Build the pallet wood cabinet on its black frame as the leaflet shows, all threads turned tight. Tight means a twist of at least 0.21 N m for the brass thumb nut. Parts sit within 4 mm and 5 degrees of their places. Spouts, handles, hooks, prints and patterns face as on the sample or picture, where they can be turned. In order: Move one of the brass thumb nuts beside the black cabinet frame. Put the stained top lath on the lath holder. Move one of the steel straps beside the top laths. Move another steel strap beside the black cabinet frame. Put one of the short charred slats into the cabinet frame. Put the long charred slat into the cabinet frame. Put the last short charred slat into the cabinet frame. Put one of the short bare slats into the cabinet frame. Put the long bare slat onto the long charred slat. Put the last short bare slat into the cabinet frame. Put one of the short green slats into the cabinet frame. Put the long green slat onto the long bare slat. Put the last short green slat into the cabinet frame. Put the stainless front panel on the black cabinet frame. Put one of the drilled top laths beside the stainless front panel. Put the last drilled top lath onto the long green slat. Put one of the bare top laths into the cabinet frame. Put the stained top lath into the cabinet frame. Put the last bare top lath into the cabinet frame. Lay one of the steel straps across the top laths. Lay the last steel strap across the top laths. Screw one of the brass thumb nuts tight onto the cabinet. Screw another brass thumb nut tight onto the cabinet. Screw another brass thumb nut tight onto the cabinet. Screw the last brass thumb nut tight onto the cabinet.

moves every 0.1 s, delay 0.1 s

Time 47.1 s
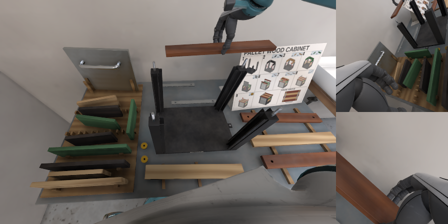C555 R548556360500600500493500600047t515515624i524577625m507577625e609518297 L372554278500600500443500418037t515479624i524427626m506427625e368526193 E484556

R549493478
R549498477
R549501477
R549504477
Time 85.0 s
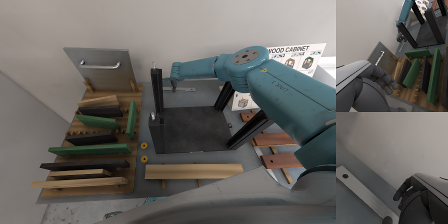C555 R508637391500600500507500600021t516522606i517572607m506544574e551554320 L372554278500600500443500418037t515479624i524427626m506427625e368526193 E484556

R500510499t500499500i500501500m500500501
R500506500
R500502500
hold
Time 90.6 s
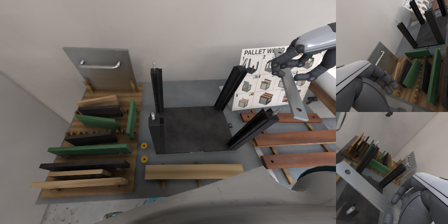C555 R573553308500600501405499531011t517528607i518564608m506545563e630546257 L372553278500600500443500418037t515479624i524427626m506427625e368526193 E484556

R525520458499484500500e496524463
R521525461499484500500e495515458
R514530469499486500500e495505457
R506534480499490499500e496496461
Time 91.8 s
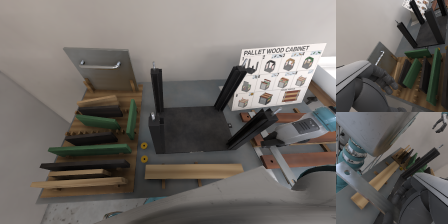C555 R582604285500600499400499492011t517528607i518564608m506545563e624561223 L372554278500600500443500418037t515479624i524427626m506427625e368526193 E484556

R499552499500499499500e502500506
R499549500e500507508
R500542500
R500532500501500500500
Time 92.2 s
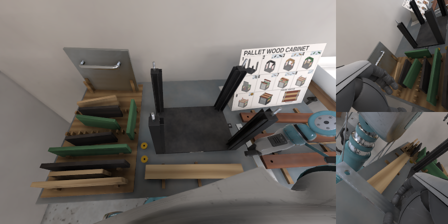C555 R582627285500600499400500491011t517528607i518564608m506545563e625562226 L372554278500600500443500418037t515479624i524427626m506427625e368526193 E484556

R500519500
R500507500
hold
R500499500
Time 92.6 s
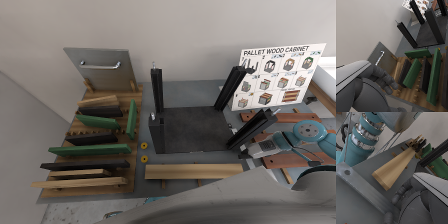C555 R582637285500600500400500491011t517528607i518564608m506545563e624564228 L372554278500600500443500418037t515479624i524427626m506427625e368526193 E484556

hold
hold
R504502501501502498500e515467517
R501508500501504498500e525438544
R496511499500504499500e516453546
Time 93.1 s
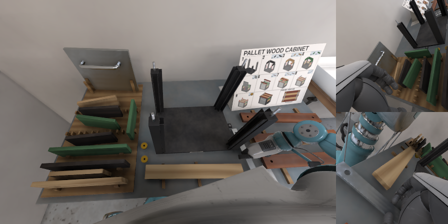C555 R583637285501600501400501492011t517528607i518564608m506545563e627558230 L372554278500600500443500418037t515479624i524427626m506427625e368526194 E484556

R496509500e505481526
R499504500500501499500
hold
hold
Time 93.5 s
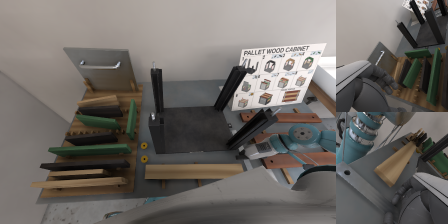C555 R582641285503600500400503496011t517528607i518564608m506545563e631546243 L372554278500600500443500418037t515479624i524427626m506427625e368526193 E484556

Rt502509496i502491496
Rt501504498i501496498e501497502
R500498500t500499500i500501500
R500498500e502496503
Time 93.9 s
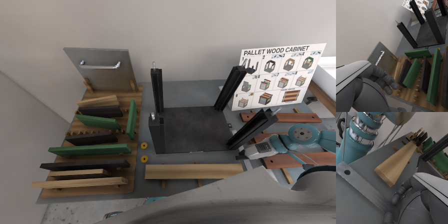C555 R582641285503600500400503496011t517528607i518564608m506545563e631545244 L372554278500600500443500418037t515479624i524427626m506427625e368526193 E484556

R500498500t499498500i499502500e501495503
R500498500t499495500i499506500m500499504e501494503
R500495500i499507499m500499506e500494501 Le501498499
R500492499t500497499m500500506e500494499
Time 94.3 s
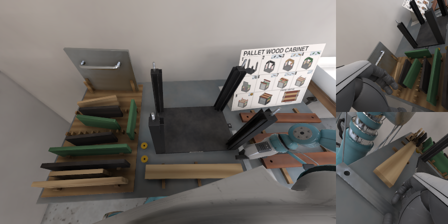C555 R582641285503600500400503496014t516526607i517566608m506544563e632544245 L372554278500600500443500418037t515479624i524427626m506427625e368526194 E484556

R500487500m500500506e500492494 Le499504501
R500483500m500500506e500490494
R501487499e500492494
R500491500i500499500
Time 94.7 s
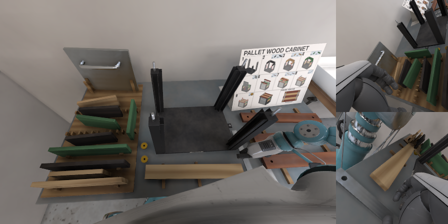C555 R582635285503600500400503496020t516523606i517572607m506543572e632539243 L372554278500600500443500418037t515479624i524427626m506427625e368526194 E484556

hold
R500499500
hold
hold
R500491500 L500492500t500494500i500506500m500505500
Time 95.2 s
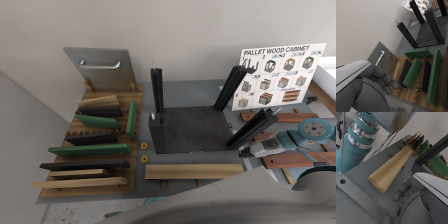C555 R582632285503600500400503496019t517523606i517571607m506544574e632538242 L372554278500600500443500418037t515479624i524427626m506427625e368526193 E484556

R501480500 L501483501
R507469501500498501500 L505480506500499500500m500505500
R514461503500496501500 L509482512500497500500m500501500
R521459507500496500500 L514488520500495500500t500494499i499504499m500503499
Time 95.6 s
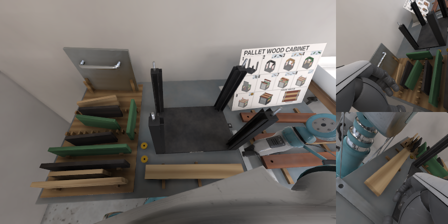C555 R583624285503600501400503495019t517523606i517571607m506544574e631536237 L373548279500600500443500418027t516474624i524433626m506431625e367530198 E484556

R525459510500496500500e497499486 L519495528500493500500t500499500i500501500m500501500
R523459517499499501500 L524506534500491500500i500499500
R519458524499503501500 L526517536500490500500
R515458528500507500500 L526527535500491500500i500499500
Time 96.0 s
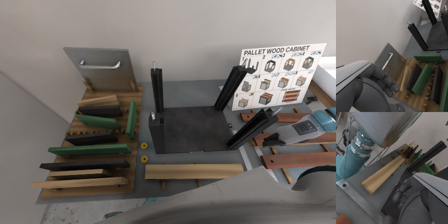C555 R592606289502600501400502490019t517523606i517571607m506544574e630535230 L381546290500600500452500412023t515472624i524434625m506433625e365542215 E484556

R510458530500509500500 L524532533500491500500t500501500
R504458531500510501500 L523535532500491500500
R499458531500511501500 L523536533501491499500
R494457530500511500500 L522536532501491499500
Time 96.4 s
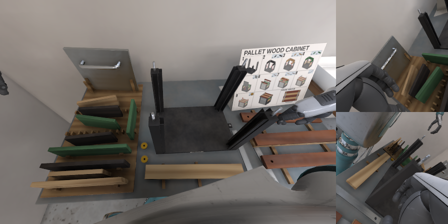C555 R597588301501600500400501502019t517523606i517571607m506544574e631534235 L392559305499600499465499406025t515473624i524433625m506433625e366549226 E484556

R490457529500511500500 L521537531500491500500
R487457528500511501500e501502527 L521539530500490500500
R487458528500512501500 L520540529501490500500
R489459530500512500500 L519541528501490500500
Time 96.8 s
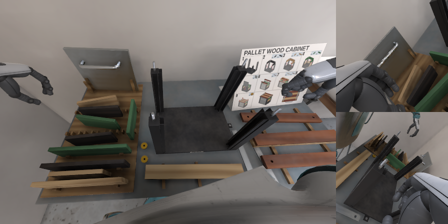C555 R594569314501600500402501519019t517523606i517571607m506544574e632533245 L401575318500600499478499402025t515473624i524433625m506433625e371558236 E484556

R493463531500511500500 L519541527500490500500
R501471531501509501500 L519542527500490500500
R509480530501508501500 L519541526501490501500
R515489528500507500500 L518540523501491501500
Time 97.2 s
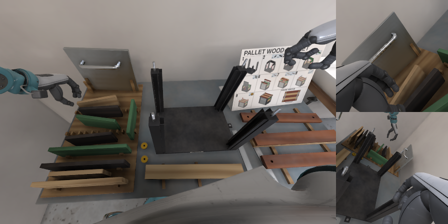C555 R591554327500600500406501534019t517523606i517571607m506544574e631533259 L410593330501600500493500400025t515473624i524433625m506433625e378568244 E484556

R517497526500505500500 L515537520500492500500
R514505519501503500500 L509530514500494500500
R508510511501502500500 L505522507
R504508504 L502511502
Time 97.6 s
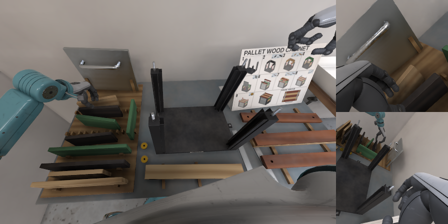C555 R597552337499600500409500541019t517523606i517571607m506544574e629533267 L416608339500600499505499400025t515473624i524433625m506433625e386576250 E484556

L500505500
R500501500
hold
hold
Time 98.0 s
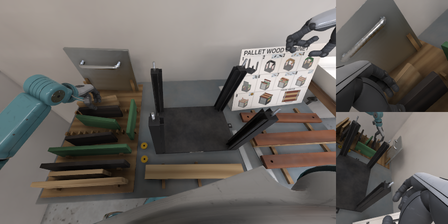C555 R598554339500600500409500542019t517523606i517571607m506544574e629533267 L417612340500600500506500400025t515473624i524433625m506433625e387578250 E484556

hold
L500504499500499500500
L500509497
L500512498
L500512499
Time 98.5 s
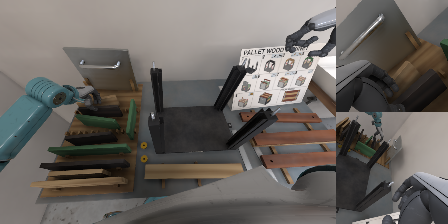C555 R598554338500600500409500542019t517523606i517571607m506544574e629533267 L417614339500600500507500400025t515473624i524433625m506433625e387578250 E484556

L500511500
L500508500
L500504500
hold
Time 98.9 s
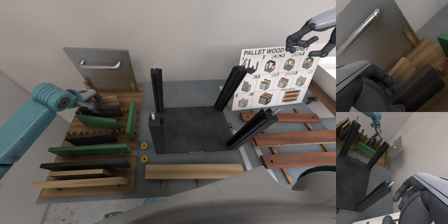C555 R598554338500600500409500542019t517523606i517571607m506544574e629533267 L417618339500600500506500400025t515473624i524433625m506433625e388580249 E484556

hold
Lt500498500i500502500m500503500
Lt500495500i500505500m500505500
Lm500505500
Lt500496500i500505500m500505500
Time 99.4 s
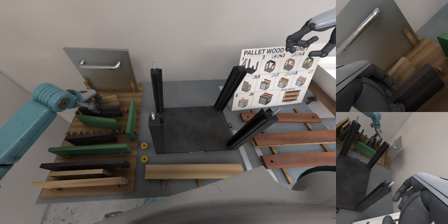C555 R598554338500600500409500542019t517523606i517571607m506544574e629533267 L417618339500600500506500400019t515470624i524436625m506437625e388580249 E484556

Lt500496500i500505500m500505500
Lt500496500i500505500m500505500
Lt500501500i500505500m500501500
Lt500496499i499502499m500502499
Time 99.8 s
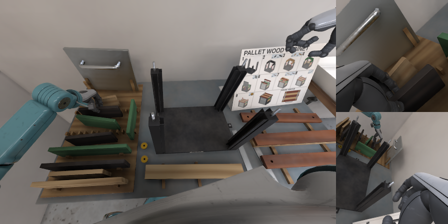C555 R598554338500600500409500542019t517523606i517571607m506544574e629533267 L417618339500600500506500400011t515468625i524441626m506441626e388580249 E484556

L500501500t501488496i499504498m500504497
Lt502481493i498506497m499507496
L500499500i499508497m499508496
L500493500
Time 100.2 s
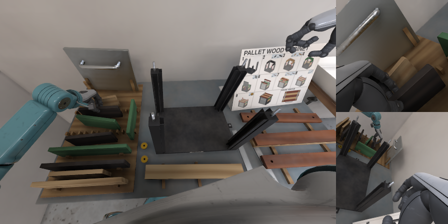C555 R598554338500600500409500542019t517523606i517571607m506544574e629533267 L417618339500600500506500400009t516465624i523441625m506441625e388580249 E484556

L500485500
L500472500t501484495i498509497
L500462500
L500459500
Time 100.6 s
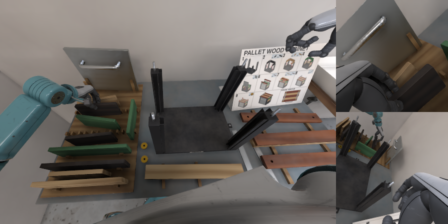C555 R598554338500600500409500542019t517523606i517571607m506544574e629533267 L417610339500600500506500400009t515465624i524442625m506441625e387578250 E484556

L501461500500501499500
L505463499500505499500
L510464498500511500500
L514465497500515500500
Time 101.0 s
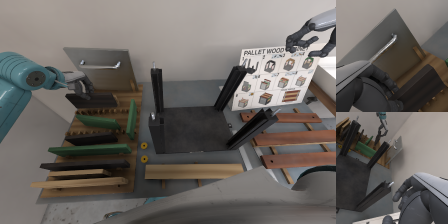C555 R598554338500600500409500542019t517523606i517571607m506544574e629533267 L418593338500600500501500400009t515465624i524442625m506442625e385572254 E484556

L516465496500517500500
L517465495500518500500e499481511
L518466495500518500500
L518467495499518500500
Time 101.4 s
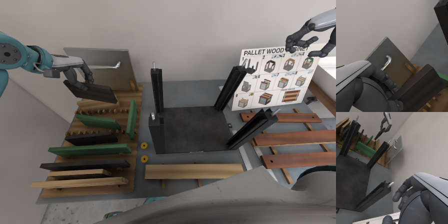C555 R598554339500600500409500542019t517523606i517571607m506544574e629533267 L425578336500600501476501403009t515465624i524442625m506441625e385565258 E484556

L520468496499518500500
L522469495500518500500
L524469494500518500500
L527470494500518499500
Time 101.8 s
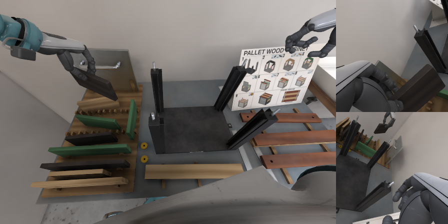C555 R598554339500600500409500542019t517523606i517571607m506544574e629533267 L434565334500600500450500413009t515465624i524442625m506441625e387558265 E484556

L529471494500517499500
L530472493500517500500
L531473493500518500500
L533476493500518500500
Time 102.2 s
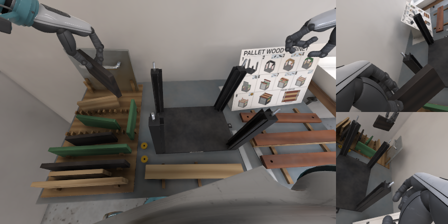C555 R598554339500600500409500542019t517523606i517571607m506544574e629533267 L447552331500600500429500429009t515465624i524442625m506441625e393551272 E484556

L535478492500518500500
L537481492500518500500
L539484492500518500500
L539488492500517499500e523487514
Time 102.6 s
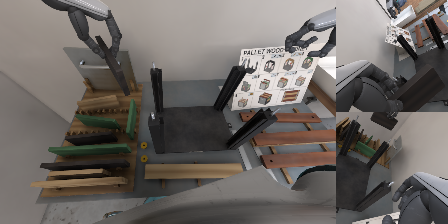C555 R598554339500600500409500542019t517523606i517571607m506544574e629533267 L462543328500600500413500451009t515465624i524442625m506441625e402544280 E484556

L538493491500517499500e517484510
L535500492500518500500e513484507
L533506492500518500500e511486505
L530514493500517499500e510494504
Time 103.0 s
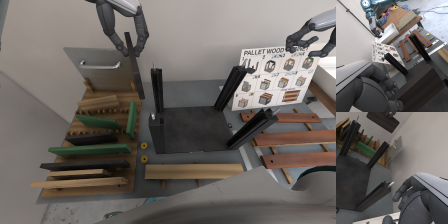C555 R598554338500600500409500542019t517523606i517571607m506544574e629533267 L478541324500600500403500476009t515465624i524442625m506441625e411538285 E484556

L525520494500515499500
L516522497500511500500
L508520499500505500500
L502512499
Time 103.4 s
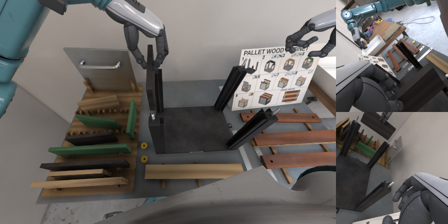C555 R598554339500600500409500542019t517523606i517571607m506544574e629533267 L487550322500600500400500495009t515465624i524442625m506441625e415539287 E484556

L500505499
hold
hold
L500499500500501500500
hold
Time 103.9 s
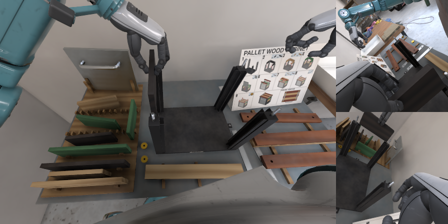C555 R598554339500600500409500542019t517523606i517571607m506544574e629533267 L488552321500600500400500495009t515465624i524442625m506441625e415541286 E484556

hold
hold
L500501501m500507497
L499502501499501499500
L499504500
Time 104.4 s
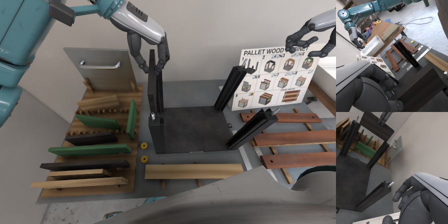C555 R598554339500600500409500542019t517523606i517571607m506544574e629533267 L487552322500600500400500497009t515465624i524442625m506441625e416541287 E484556

L500505500
L500505500
L500505500
L500505500
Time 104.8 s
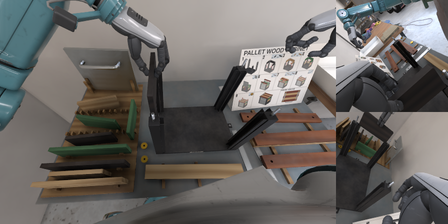C555 R598554339500600500409500542019t517523606i517571607m506544574e629533267 L487555321501600499400501497009t515465624i524442625m507441625e415543286 E484556

L500503500
hold
hold
L500510500
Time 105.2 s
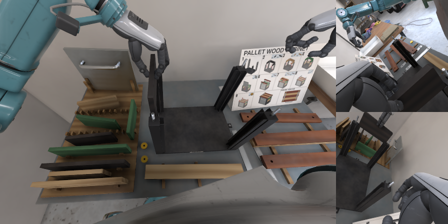C555 R598554339500600500409500542019t517523606i517571607m506544574e629533267 L487556322501600499400501497009t515465624i524442625m507441625e415544286 E484556

L500521500
L500534500
L500543500
L500548500
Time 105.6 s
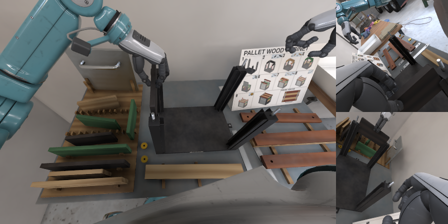C555 R598554339500600500409500542019t517523606i517571607m506544574e629533267 L487567322501600499400501497009t515465624i524442625m507441625e414549285 E484556

L500548500
L500548500e495523491
L500548500
L500548500
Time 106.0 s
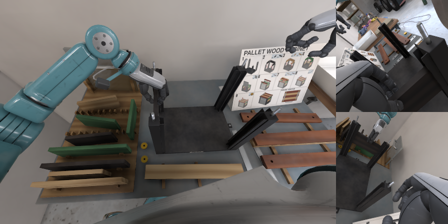C555 R598554338500600500409500542019t517523606i517571607m506544574e629533267 L487588322501600499400501497009t515465624i524442625m507441625e412561281 E484556

L501547500
L500546500
L500542500
L500532500
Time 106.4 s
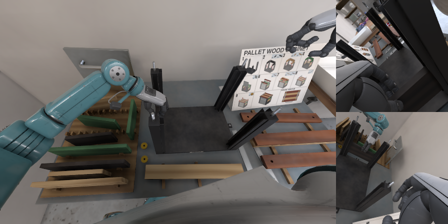C555 R598554338500600500409500542019t517523606i517571607m506544574e629533267 L487608321501600498400501497009t515465624i524442625m507441625e412571277 E484556

L500521499
L500513500
L500509500
hold
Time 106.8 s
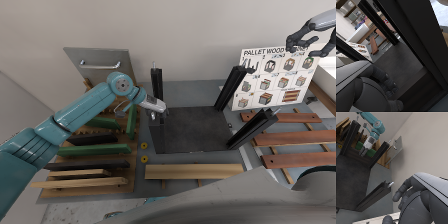C555 R598554338500600500409500542019t517523606i517571607m506544574e629533267 L487617322501600499400501497009t515465624i524442625m507441625e413575274 E484556

hold
L500500500
hold
Lt501487496i499507497m499505498
Lt500496499i500502499m500502499
L500499500t500501500i500499500m500499500
Lt500501500i500499500m500499500
Lt500502500i500498500m500498500
Lt500502500i500498500m500498500
Lt500504500i500496500m500496500
Lt500503500i500496500
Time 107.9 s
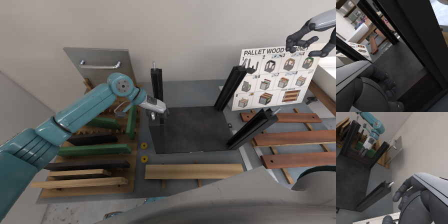C555 R598554338500600500409500542019t517523606i517571607m506544574e629533267 L487617321501600499400501497014t515468624i524439625m507439625e413576274 E484556

Lm500497500
L500499500i500499500m500499500
L500491500
L498483500500499500500
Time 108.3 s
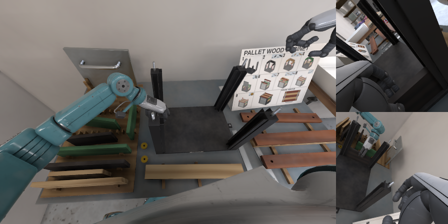C555 R598554338500600500409500542019t517523606i517571607m506544574e629533267 L487617321501600499400501497021t515471624i524435625m507435625e413576274 E484556

L490477498500496501500
L479475495500493501500
L465476492499490501500
L455478490499487501500e460489479
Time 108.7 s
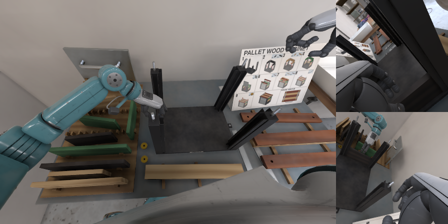C555 R598554338500600500409500542019t517523606i517571607m506544574e629533267 L483608320500600499400500492021t515471624i524435625m507435625e408573274 E484556

L450481489499485501500e458489473
L449484488499485501500e460490470
L448487488499485501500e463490468
L448487489499485501500
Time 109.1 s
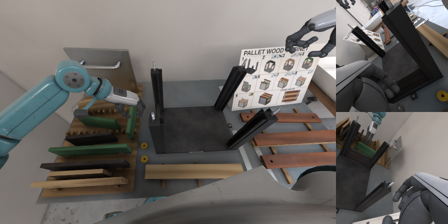C555 R598554339500600500409500542019t517523606i517571607m506544574e629533267 L462600316499600498404499471021t515471624i524435625m507435625e391568263 E484556

L448488488498485502500
L448490488498485503500
L448492488498485503500
L447493488497486503500
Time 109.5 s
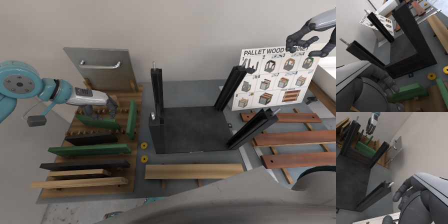C555 R598554338500600500409500542019t517523606i517571607m506544574e629533267 L439594311497600496414496450021t515471624i524435625m507435625e377563248 E484556

L447494488497486502500
L447495487497486502500
L447495487498486502500
L447497487498485502500
